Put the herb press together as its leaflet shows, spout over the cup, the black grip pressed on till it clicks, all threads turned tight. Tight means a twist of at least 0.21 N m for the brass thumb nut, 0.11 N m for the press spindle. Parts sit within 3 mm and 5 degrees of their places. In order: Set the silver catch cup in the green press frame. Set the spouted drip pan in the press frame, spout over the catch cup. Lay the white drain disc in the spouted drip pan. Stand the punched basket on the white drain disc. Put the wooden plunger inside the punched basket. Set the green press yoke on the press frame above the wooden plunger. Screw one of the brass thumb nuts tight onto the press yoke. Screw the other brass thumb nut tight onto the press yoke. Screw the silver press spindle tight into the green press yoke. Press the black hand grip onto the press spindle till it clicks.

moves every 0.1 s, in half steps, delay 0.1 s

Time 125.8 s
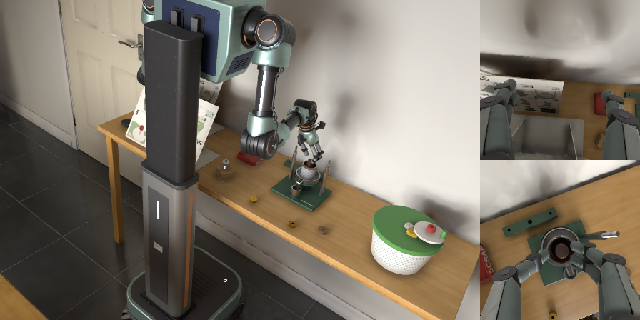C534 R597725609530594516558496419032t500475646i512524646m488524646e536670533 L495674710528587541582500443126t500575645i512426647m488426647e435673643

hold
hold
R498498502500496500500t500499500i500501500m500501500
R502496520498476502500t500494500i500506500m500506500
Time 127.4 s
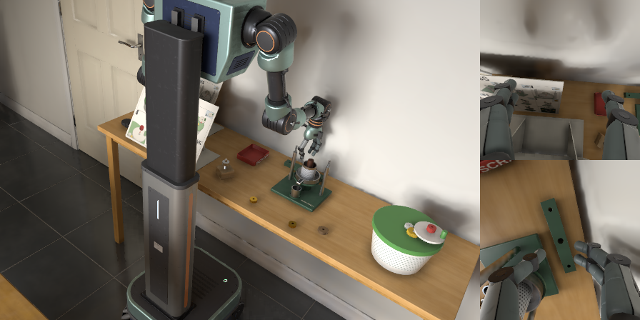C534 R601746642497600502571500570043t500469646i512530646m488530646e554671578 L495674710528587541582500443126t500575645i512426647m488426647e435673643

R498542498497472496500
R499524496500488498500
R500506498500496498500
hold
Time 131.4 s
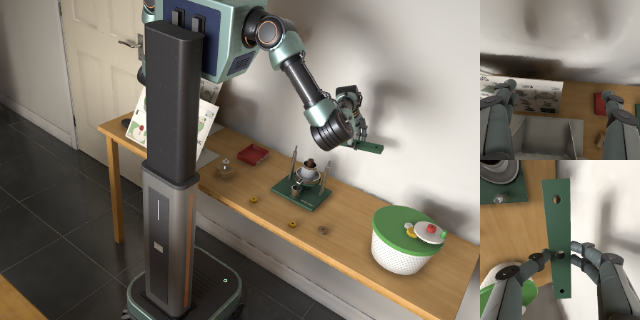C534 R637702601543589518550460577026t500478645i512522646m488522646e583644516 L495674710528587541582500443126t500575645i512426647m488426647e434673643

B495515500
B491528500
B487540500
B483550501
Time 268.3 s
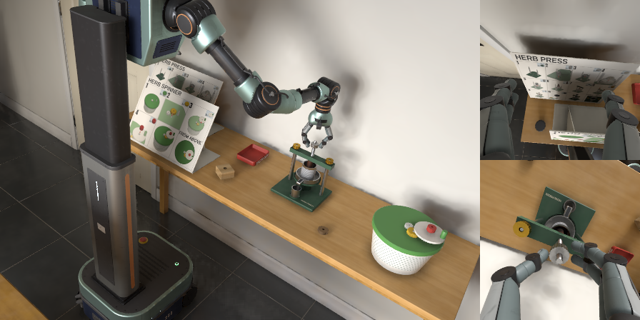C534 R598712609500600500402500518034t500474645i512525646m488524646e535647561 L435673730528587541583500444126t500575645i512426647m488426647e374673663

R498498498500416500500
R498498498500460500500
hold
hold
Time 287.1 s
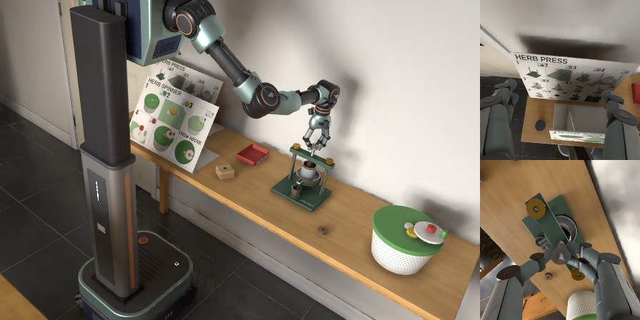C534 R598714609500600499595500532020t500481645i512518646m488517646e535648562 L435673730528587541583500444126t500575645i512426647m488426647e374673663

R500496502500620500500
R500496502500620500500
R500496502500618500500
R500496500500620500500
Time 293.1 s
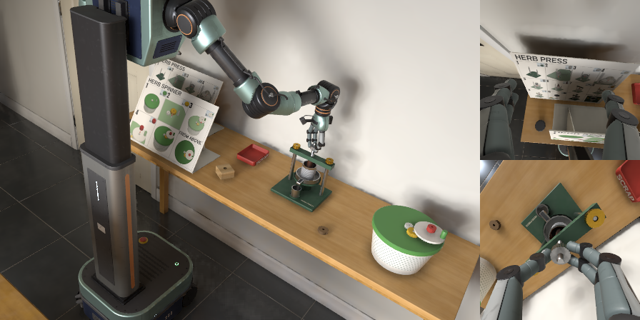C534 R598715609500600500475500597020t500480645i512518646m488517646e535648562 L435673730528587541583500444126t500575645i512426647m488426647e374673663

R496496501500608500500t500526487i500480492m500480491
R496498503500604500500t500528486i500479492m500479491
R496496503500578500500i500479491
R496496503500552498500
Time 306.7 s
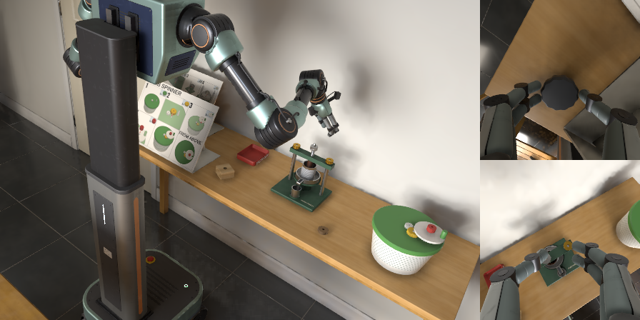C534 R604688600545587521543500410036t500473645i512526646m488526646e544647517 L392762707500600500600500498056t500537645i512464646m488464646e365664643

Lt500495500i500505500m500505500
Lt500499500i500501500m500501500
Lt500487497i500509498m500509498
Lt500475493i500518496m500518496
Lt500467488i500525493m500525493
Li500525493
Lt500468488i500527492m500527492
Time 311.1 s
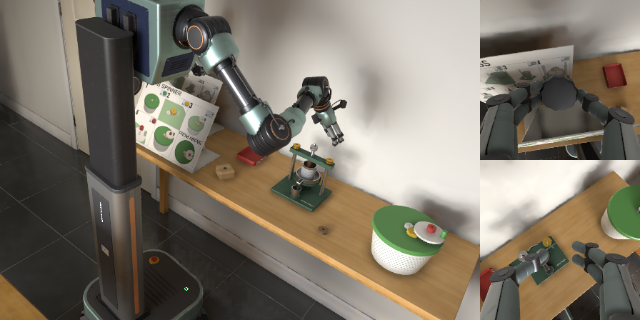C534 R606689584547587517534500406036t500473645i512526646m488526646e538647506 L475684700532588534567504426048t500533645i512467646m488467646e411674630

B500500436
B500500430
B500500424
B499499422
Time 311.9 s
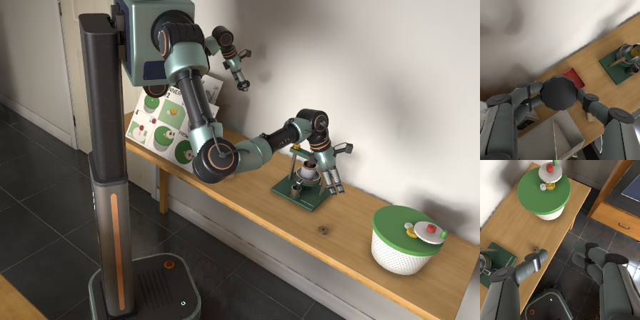C534 R595689507549587495489500401036t500473645i512526646m488526646e503647469 L528684669544588516528504404048t500533645i512467646m488467646e437674634

B500499420
B500500423
B500500427
B500500432
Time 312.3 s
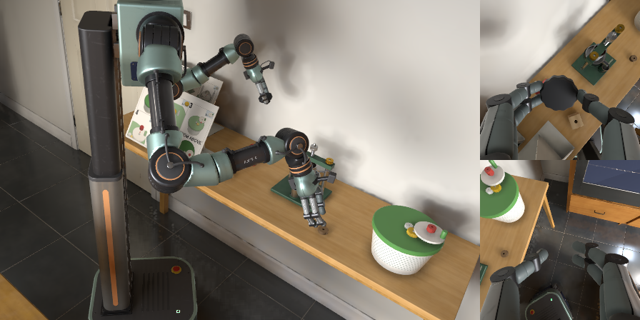C534 R575689470547587483466500406036t500473645i512526646m488526646e476647456 L548684644546589506504504400048t500533645i512467646m488467646e453674632

B500499437
B499500442
B500500452
B500500459
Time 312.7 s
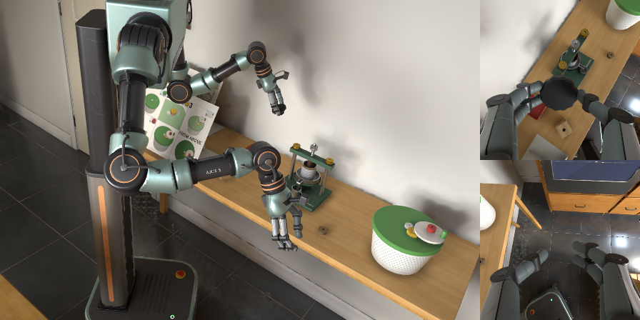C534 R555689447543587475450500414036t500473645i512526646m488526646e454647450 L560684622546589497486504401048t500533645i512467646m488467646e464674627

B500499468
B500500477
B500500487
hold
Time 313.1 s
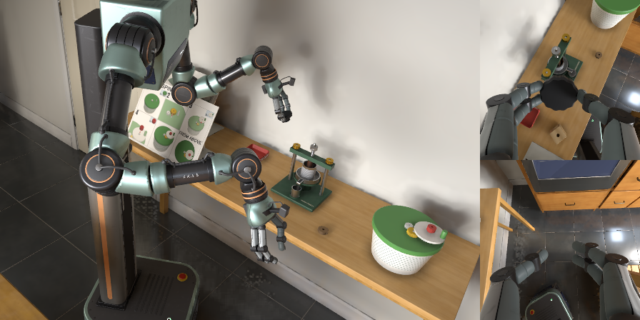C534 R544689437541587471442500418036t500473645i512526646m488526646e442647449 L564684611546588493478504403048t500533645i512467646m488467646e469674624

hold
hold
hold
hold
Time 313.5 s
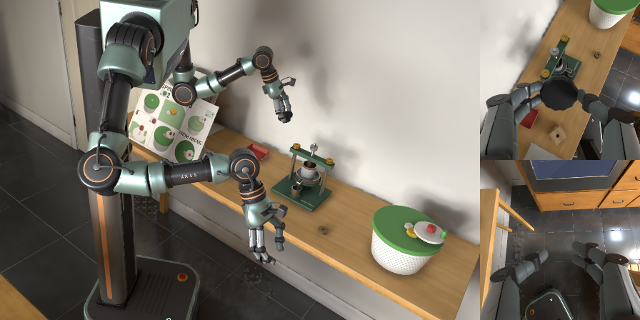C534 R543689437541587471442500419036t500473645i512526646m488526646e441647449 L564684611546588493478504403048t500533645i512467646m488467646e469674624

L531514502503502514500
L566530501506506529500
L582536504505506536500
L584536504505506536500
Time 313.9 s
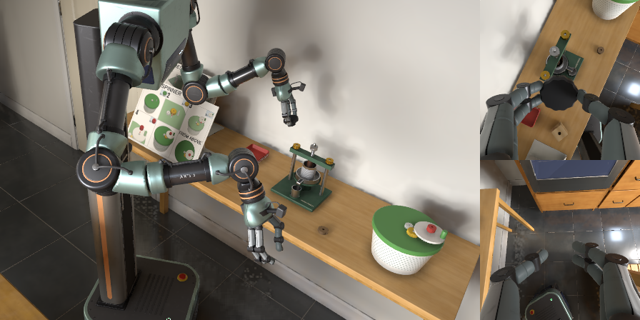C534 R543688437541587471442500419036t500473645i512526646m488526646e441647449 L570687611537593494476504403048t500533645i512467646m488467646e480672624

L576534503507506533500
L566530501506506531500
L557530501505506527500
L545530501506504521500
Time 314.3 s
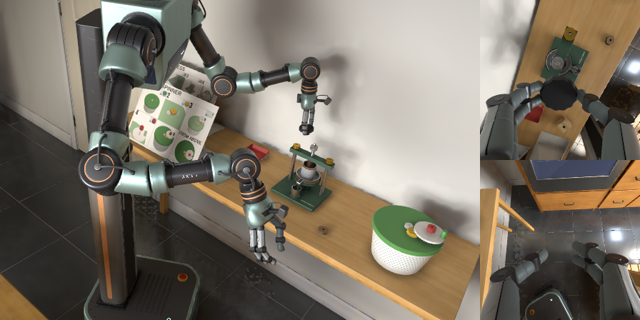C534 R544689437540587471442500419036t500473645i512526646m488526646e441647449 L588696611509600498470500405048t500533645i512467646m488467646e504662623

L531534502505502513500
L516528501501502506500
L505514503
hold
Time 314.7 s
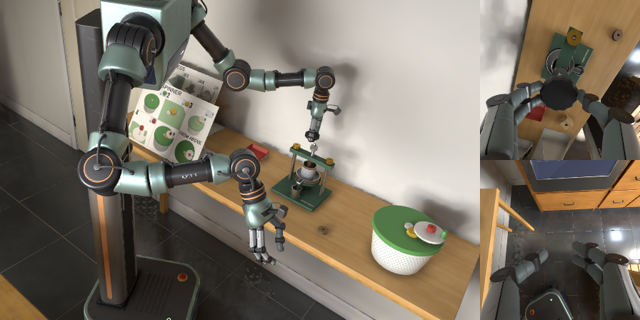C534 R543689437540587471442500419036t500473645i512526646m488526646e440647448 L594702611500600500468500405048t500533645i512467646m488467646e515653621

L495498503
hold
L500500500
L506500499
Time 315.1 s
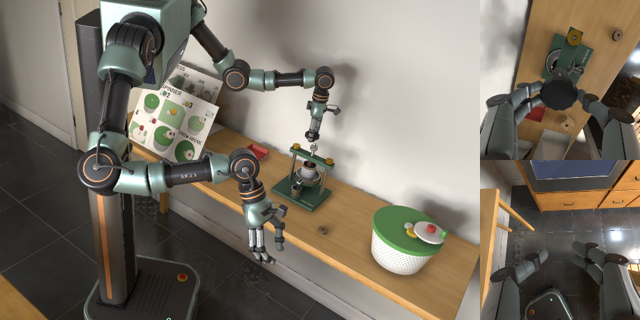C534 R543689437541587471442500419036t500473645i512526646m488526646e440647448 L594703611500600500468500405048t500533645i512467646m488467646e515653621

L508500498
L508498498
L505500497
L505500497
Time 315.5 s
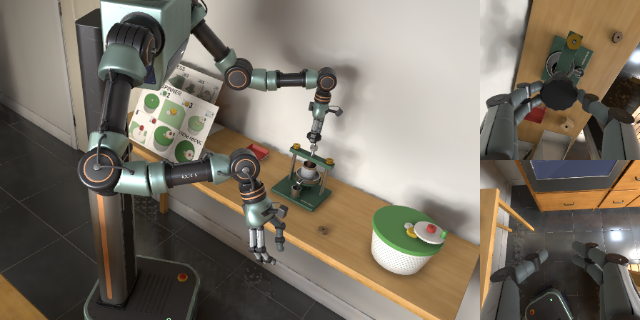C534 R543689437540587471442500419036t500473645i512526646m488526646e441647448 L596703611500600500468500405048t500533645i512467646m488467646e516651621

L504504499
L504506499
L502508500
L500508502
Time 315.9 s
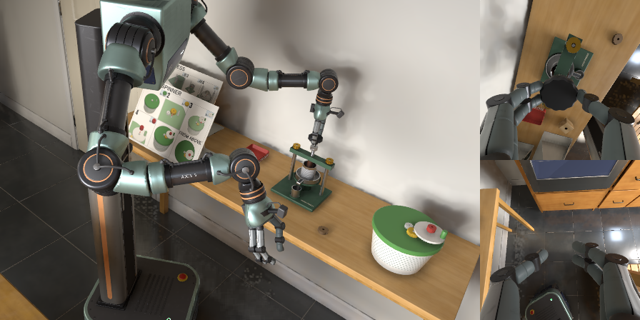C534 R543689437541587471442500419036t500473645i512526646m488526646e440647448 L597704610500600500468500405048t500533645i512467646m488467646e518650620

L498508502
L496508503
L496510503
L496510503
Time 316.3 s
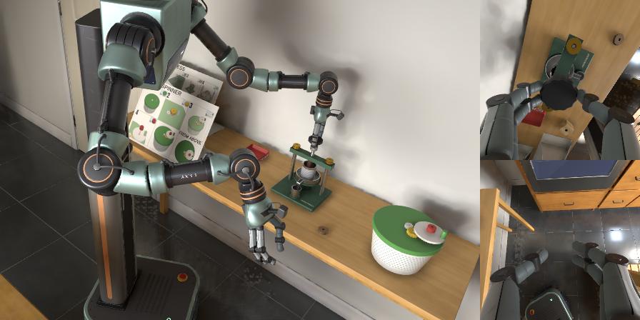C534 R543689437541587471442500419036t500473645i512526646m488526646e440647448 L598706610501600500468500405048t500533645i512467646m488467646e518650620

L496506503
L496504503
hold
L498498502
L496498503
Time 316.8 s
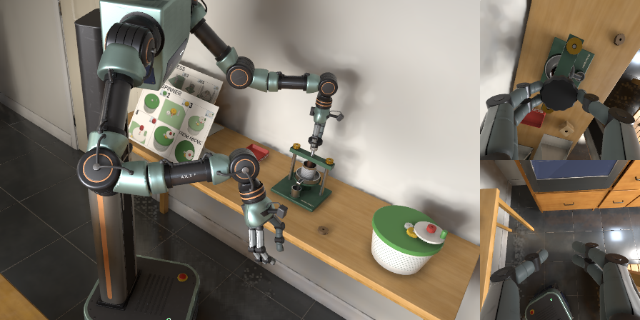C534 R543689437541587471442500419036t500473645i512526646m488526646e440647448 L598707610501600500468500405048t500533645i512467646m488467646e518650620

hold
hold
hold
hold
L496504503500498502500t500464486i500531490m500531490
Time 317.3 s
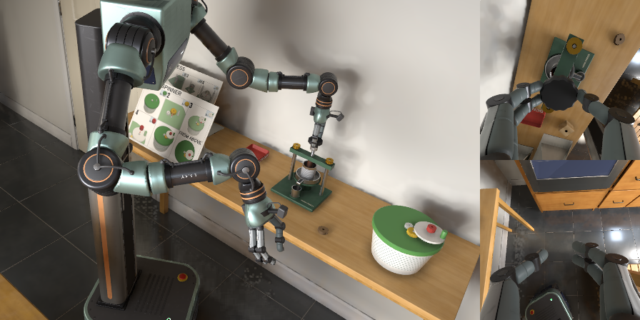C534 R543689437540587471442500419036t500473645i512526646m488526646e440647448 L598707610501600500468500405048t500533645i512467646m488467646e518650620

L496510503t500459481i500536487m500535487
L496514503t500458481m500536487
L496518503t500457480i500536487
L496522503
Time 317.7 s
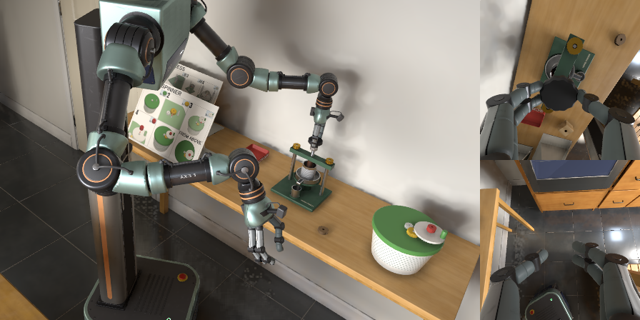C534 R543689436541587471442500419036t500473645i512526646m488526646e440647448 L598708610500600500469500405048t500532645i512467646m488468646e519649620

L496526503
L496528503
L495532505
L495532505
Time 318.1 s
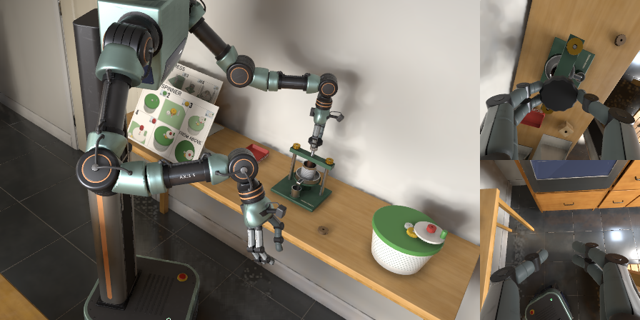C534 R543689436541587471442500419036t500473645i512526646m488526646e441647449 L598708610501600500469501405048t500532644i512467646m488468646e519648620

L495534505
L495536505
L495534505
L495524505
L495516505
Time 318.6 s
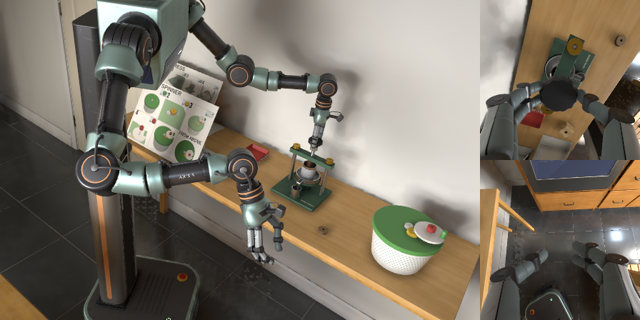C534 R542688436541587471442500419036t500473645i512526646m488526646e441648449 L598708610501600500469501405048t500532644i512467646m488468646e519648620

L495506505
L495498503
L495492503
L495488503
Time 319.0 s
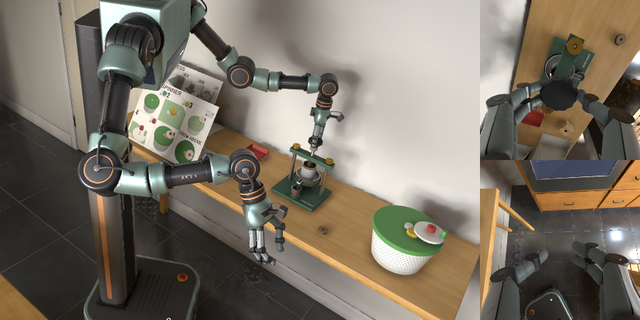C534 R544689436540587471442500419036t500473645i512526646m488526646e441648449 L598708610500600500469500405048t500532644i512467646m488468646e519649620

hold
hold
L495496503
hold
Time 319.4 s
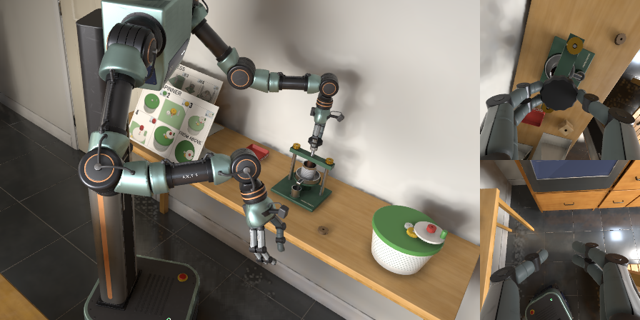C534 R544689437540587471442500419036t500473645i512526646m488526646e440647448 L598708610499600500469500405048t500532645i512467646m488468646e518650620

hold
hold
Lt500462484i500531491m500531491
L495492503t500483496i500513498m500513498
L495488503t500501500i500499500m500499500
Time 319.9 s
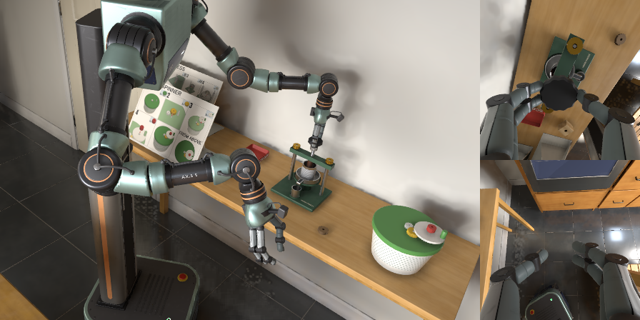C534 R544689437540587471442500419036t500473645i512526646m488526646e440647448 L598708610500600500469500405048t500532645i512467646m488468646e518650620

Lt500502500i500499500m500499500
Lt500503500i500498500m500497500
L496492503t500503500i500497500m500497500
Lt500510500i500490500m500490500
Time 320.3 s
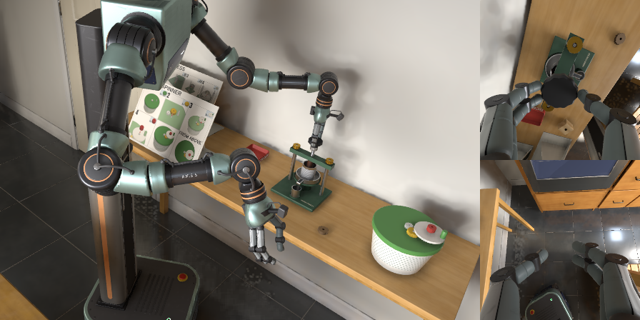C534 R543689437541587471442500419036t500473645i512526646m488526646e440647448 L597707610500600500469500405054t500536645i512464646m488465646e518650620

Lt500513500i500485500m500488500
Lt500511500i500490500
Lt500506500
hold
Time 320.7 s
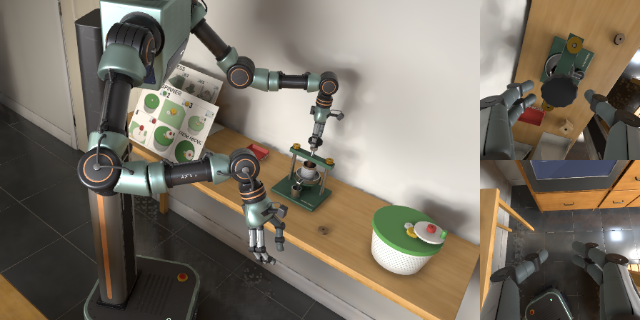C534 R543689437540587471442500419036t500473645i512526646m488526646e441647448 L597706610500600500469500405078t500548645i512452647m488454647e518649620

hold
hold
hold
L496496503
L487476507499502494500
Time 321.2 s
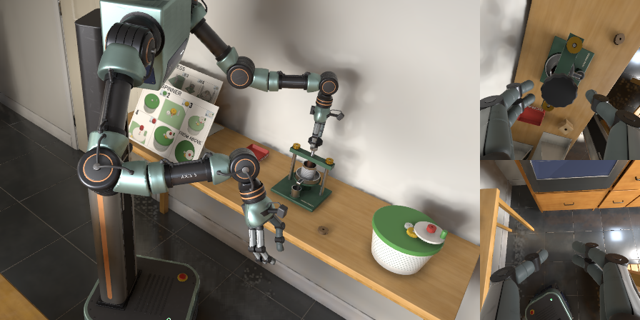C534 R543689437541587471442500419036t500473645i512526646m488526646e440647448 L597706610500600500469500405079t500549645i512452647m488453646e518649620

L474450511500502488500
L458444516499502484500
L443454520498500478500
L433468524497500474500
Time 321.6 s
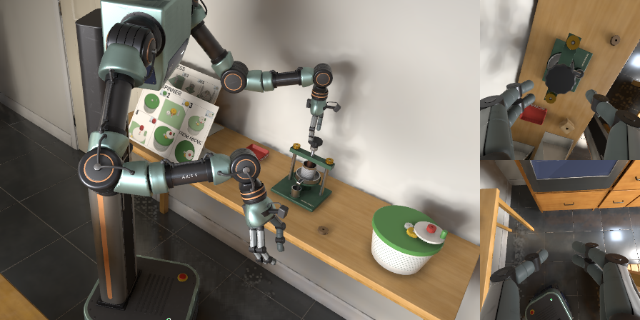C534 R544689437540587471442500419036t500473645i512526646m488526646e440647448 L593698611507600500468502405079t500549645i512452647m488453646e511656622

L431474524498500472500
L426472527498500470500
L416470529497500466500
L420474528498500468500
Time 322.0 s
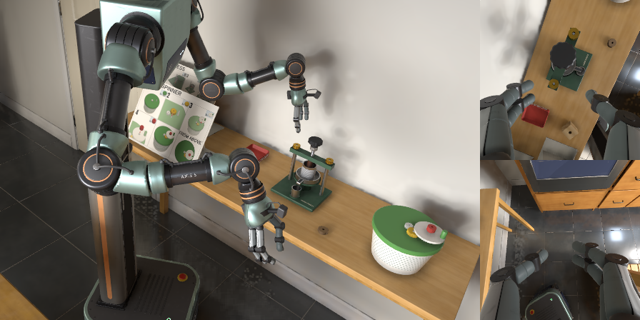C534 R543689437541587471442500419036t500473645i512526646m488526646e441647448 L579692616528596498469507405079t500549645i512452647m488453646e491668628

L435478523499500474500
L462486514499500484500
L487494505
hold
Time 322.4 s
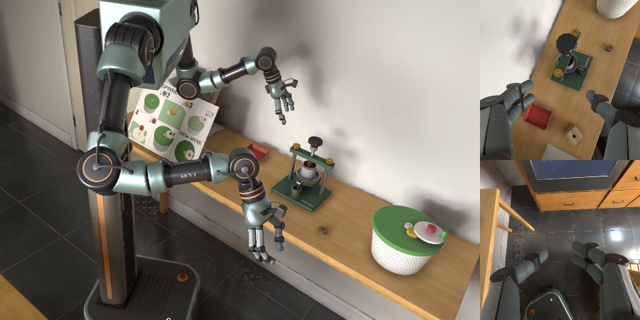C534 R543688437541587471442500419036t500473645i512526646m488526646e441647449 L566687620546589497471512405079t500549645i512452647m488453646e471673637

hold
hold
hold
L495498503
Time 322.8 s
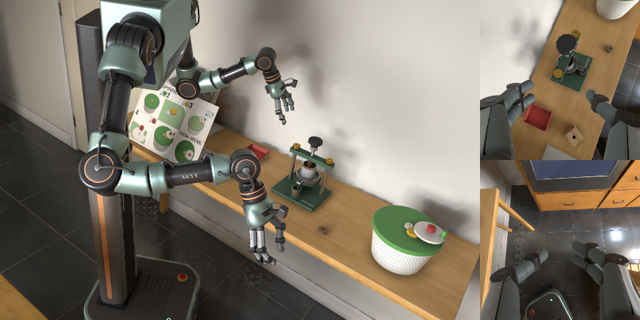C534 R544689437540587471442500419036t500473645i512526646m488526646e441647449 L567688620546589497471512405079t500549645i512452647m488453646e471673637

L495498505
hold
L498498502
hold
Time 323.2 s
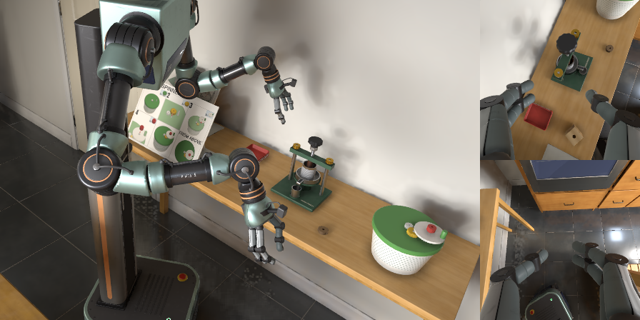C534 R543689437541587471442500419036t500473645i512526646m488526646e441647449 L566687621546589497471512405079t500549645i512452647m488453646e471673637

hold
hold
hold
hold
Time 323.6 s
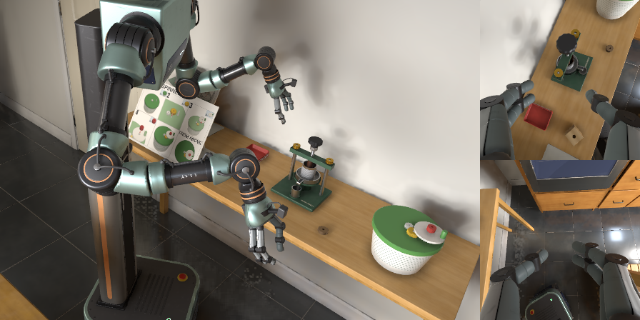C534 R543689437540587471442500419036t500473645i512526646m488526646e441647449 L566687621546589497471512405079t500549645i512452647m488453646e471673637

hold
hold
hold
hold
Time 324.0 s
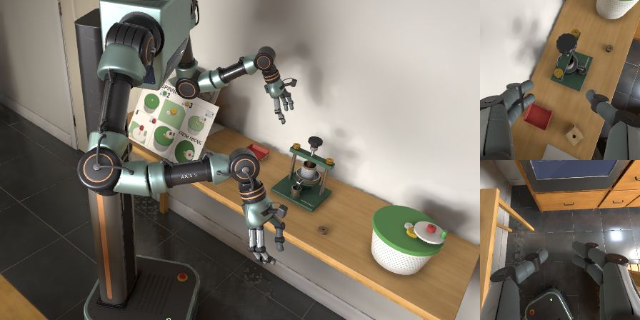C534 R543689437540587471442500419036t500473645i512526646m488526646e441647449 L566687621546589497471512405079t500549645i512452647m488453646e471673637

done
